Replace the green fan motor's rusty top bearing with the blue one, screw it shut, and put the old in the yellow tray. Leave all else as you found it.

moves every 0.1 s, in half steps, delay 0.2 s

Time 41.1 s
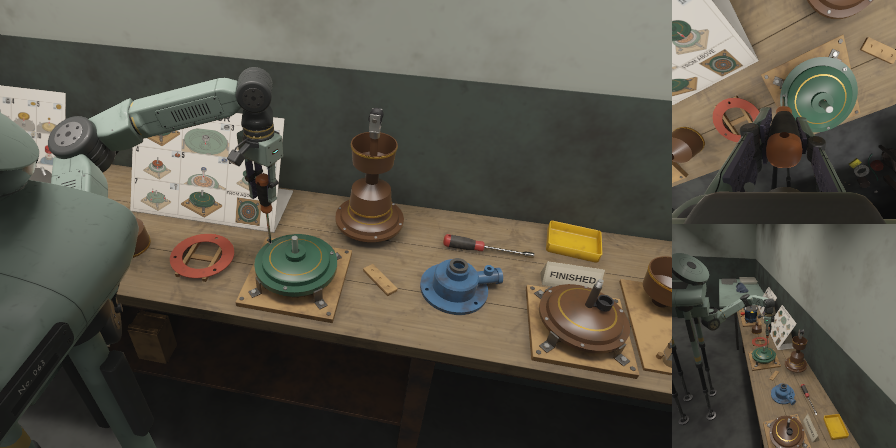C541 R464680483500600500576500434030e378643470

R503506500499380502500
R503506500499382502500
R502506501500380500500e499480492
R502506501500380500500e500492497
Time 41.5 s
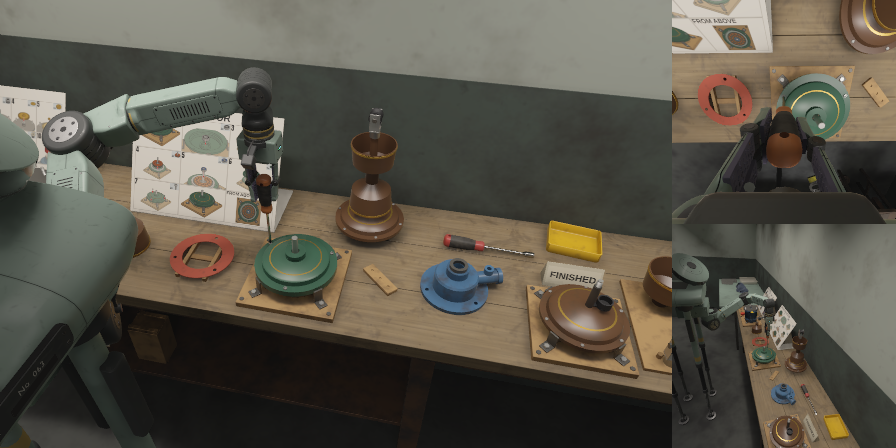C541 R465680483500600500599500488030e378639468

R500506503500380500500e502502501
R500506503500382500500e500500500
R500506503500380500500e502504501
R499506502499380502500e500500500
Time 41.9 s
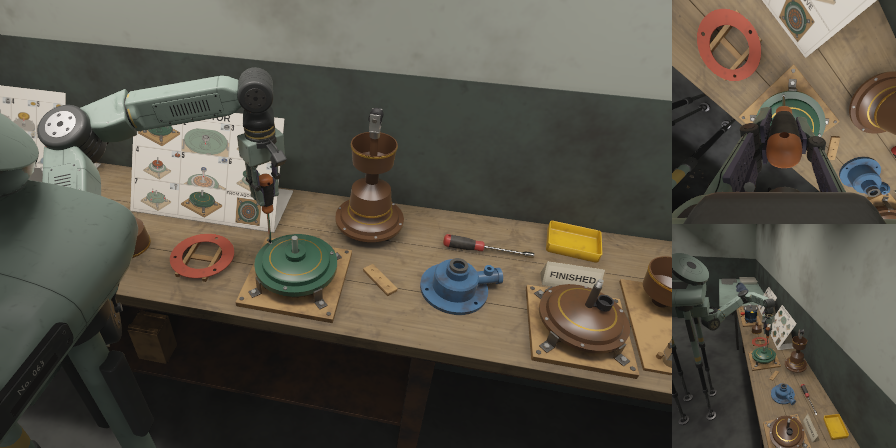C541 R465680483500600500575500566030e378635466

R499506502499380502500e500506503
R499506502499382502500e500500500
R499506502499382502500e499504502
R497506500499380502500e498500499
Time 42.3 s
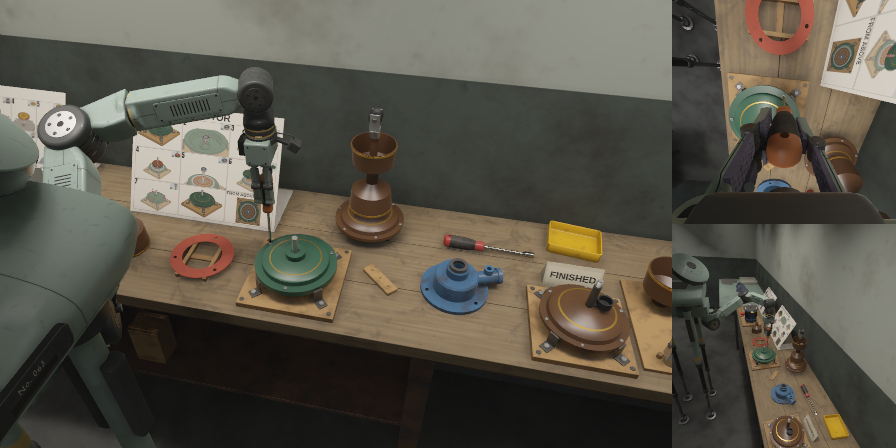C541 R465680484500600500501500600030e378635466

R497506500500380500500e499504502
R497506500499380502500e499502502
R497506500499382502500e500504503
R497506500499382502500e500500500
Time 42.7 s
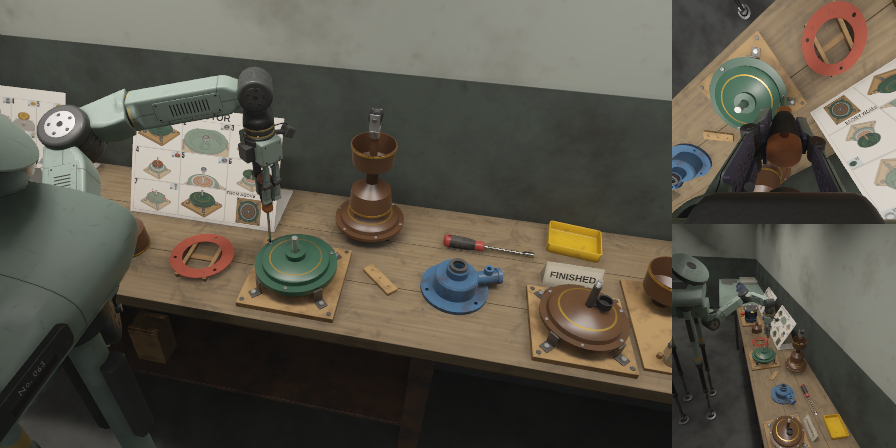C541 R465680484500600501426500567030e377635466

R498506499500380500500e499504502
R498506499499380502500e497502500
R498506499499380502500e498498499
R498506499499382502500e499504502
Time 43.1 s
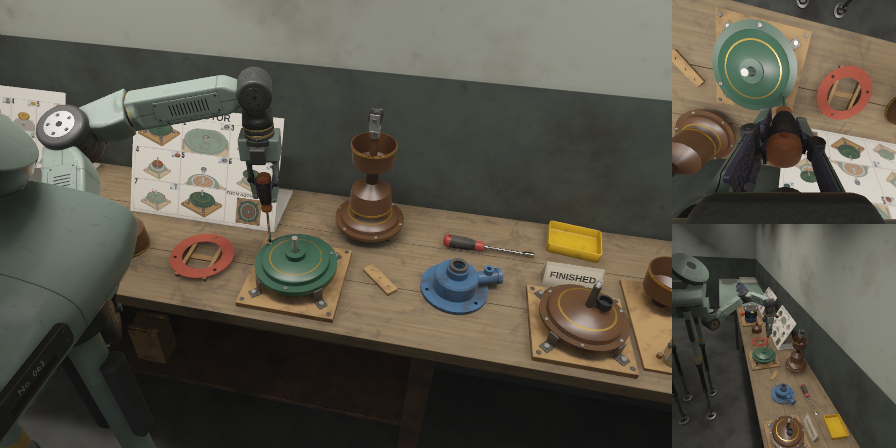C541 R464680484500600501400500491030e377635466

R498506499500388500500e499506502
R498506499500426500500
hold
R500506500499494502500
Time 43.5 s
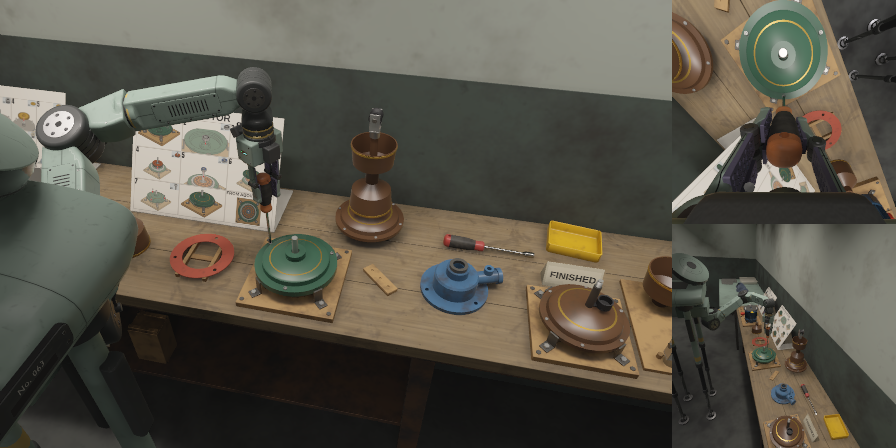C541 R464680484500600501439501421030e377635466

hold
R500504500499502502500
R499498502499518502500
R499492502499540502500
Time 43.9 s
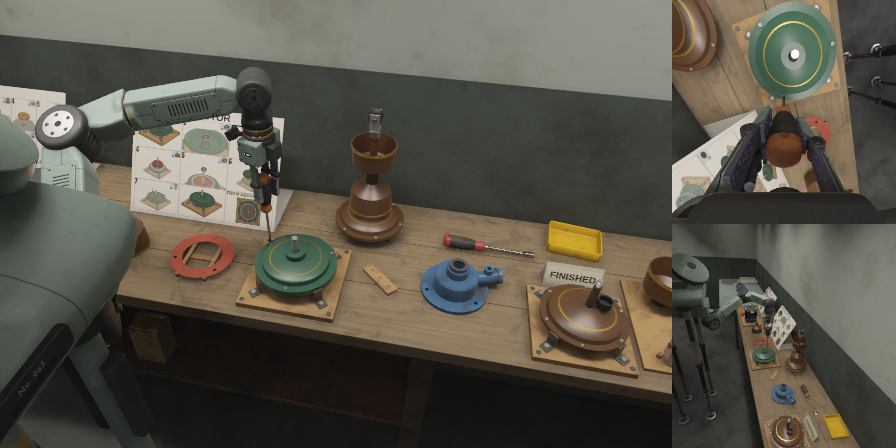C541 R464680484500600501449501414030e377635466

R500492500499576502500
R502494501500606500500
R502500501500620500500
R502500501500624500500
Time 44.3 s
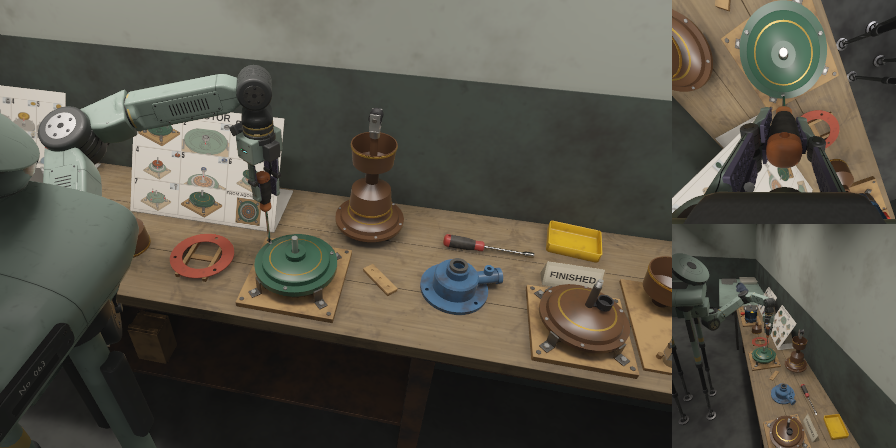C541 R464679484500600500426500432030e378637467

R503500500500626500500e504516508
R502500501500624500500e503504503
R501500498500624500500e501496498
R501500498500624500500
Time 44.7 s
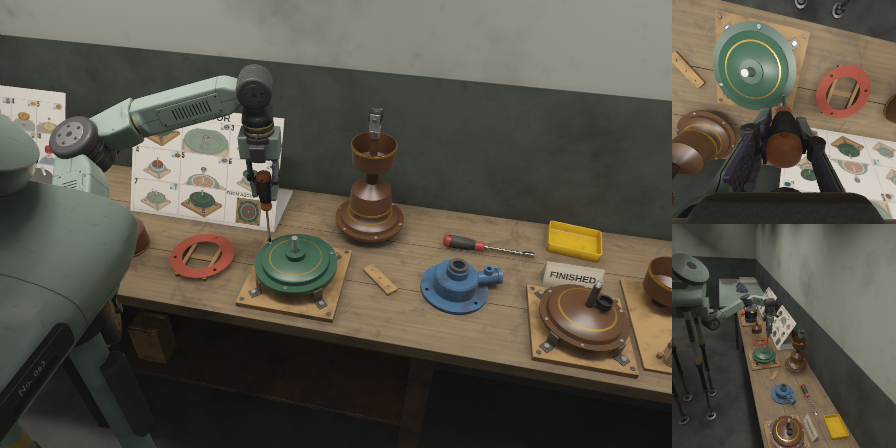C541 R464679484500600500401500514030e379643470

R503498500500622500500e501496498
R503500500498622499500e502500501
R501500498500626500500e498490496
R500500497500624500500
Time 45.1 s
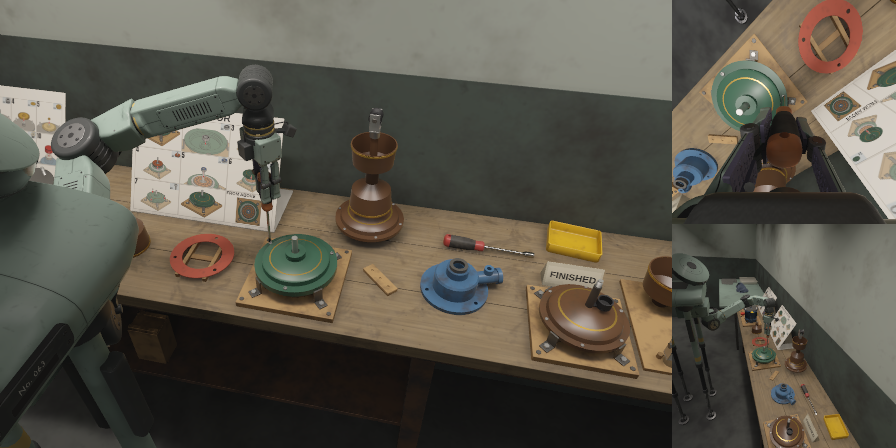C541 R465679484500600500448500585030e379644470

R498500499500624500500e498498499
R501500498499626502500e502500501
R500500497500626500500e500492497
R500500497500624500500e500502500
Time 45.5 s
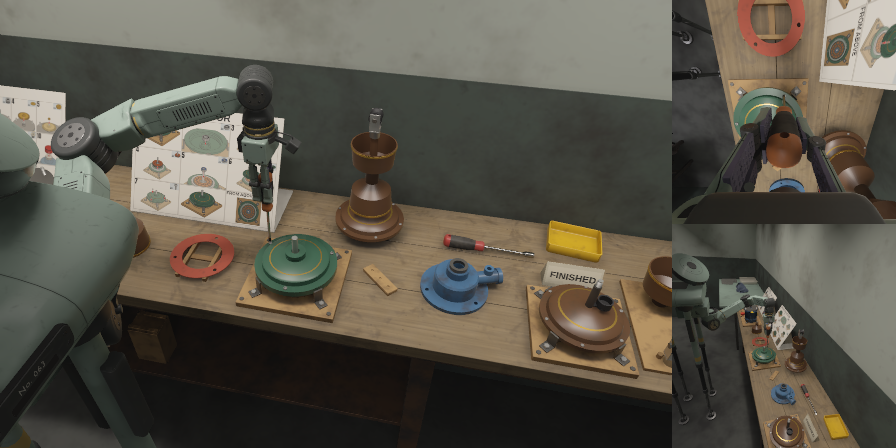C541 R465679484500600500534500594030e379644470

R498498499500624500500e500502500
R498498499500626500500e499504502
R498500499500624500500e500498500
R497502500500624500500e498496499
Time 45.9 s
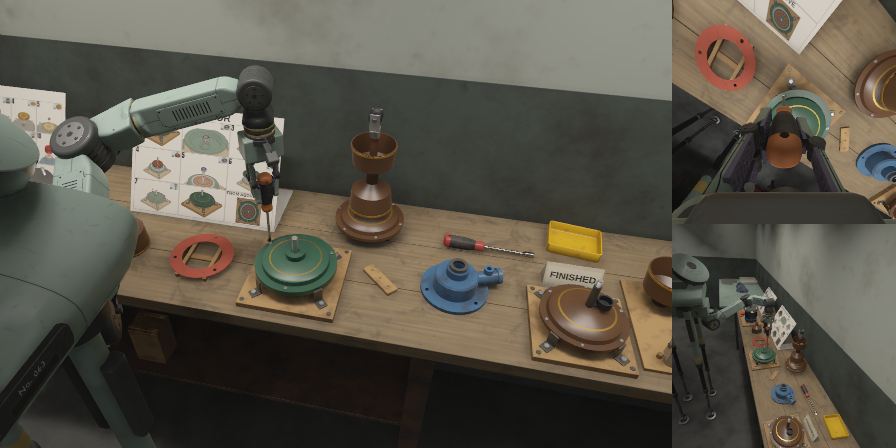C541 R465679483500600500595500531030e379644470

R499506502499618502500e499504502
R499510502500596500500e497496497
R500510500500520500500e490480490
R500504500500436500500e494474488
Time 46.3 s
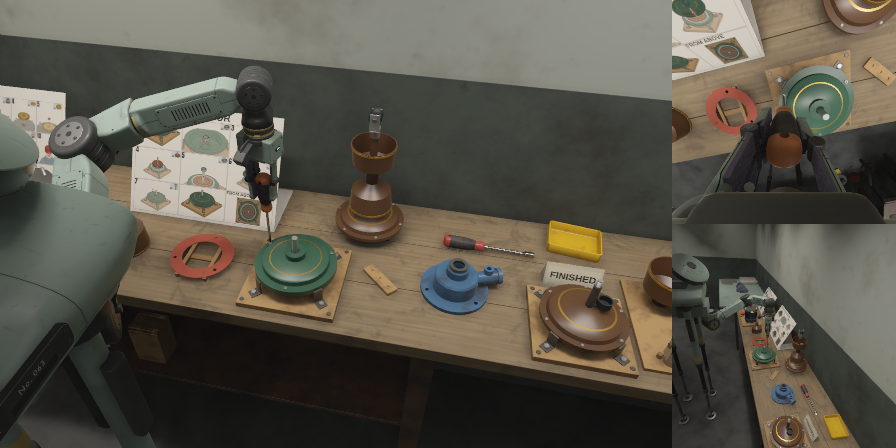C541 R464679483500600500586500448030e379644470

R502504501500392500500
R502504501500382500500
R502506501500382500500e498470486
R502506501502380501500e501494498
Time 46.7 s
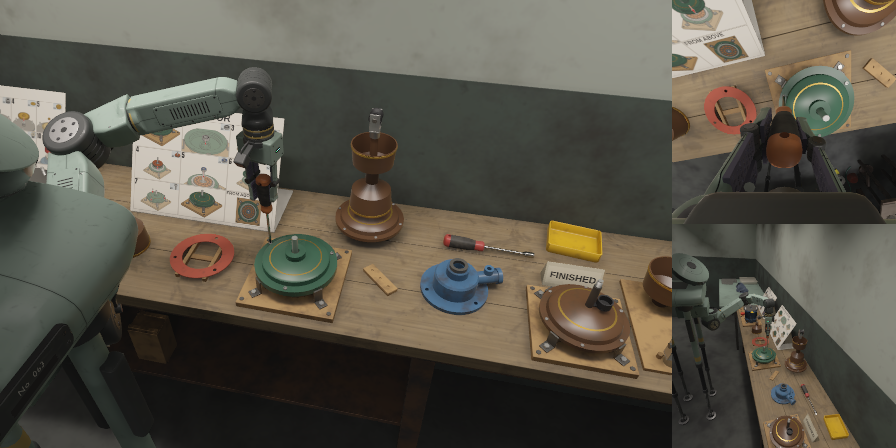C541 R465680483500600500595500468030e378639468

R502506501499380502500
R500506503500380500500e500504503
R499506502500378500500e498500499
R499506502500380500500e502508504
